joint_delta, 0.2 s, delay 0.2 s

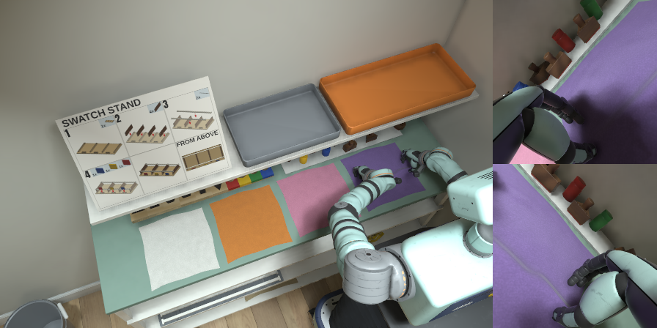R joints 9 18 -7 85 30 -63 26, 468 -288 13, 0 0 -100, 100 0 0, 36, tips 13 18 105, 17 61 105, 4 72 105. L joints 53 -4 -79 49 32 -70 106, 468 -88 13, 1 0 -100, -100 0 -1, 34, tips 12 -18 105, 18 -58 106, 3 -72 106. Torso joints 358. Base. Camera -151 553 1449, 51 -15 -85, -34 -94 -4

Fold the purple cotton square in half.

R501500499494498508497464t503531488i500482495m500489498 L500496498490500508497492t500493500i500502500m500501500 B500500500
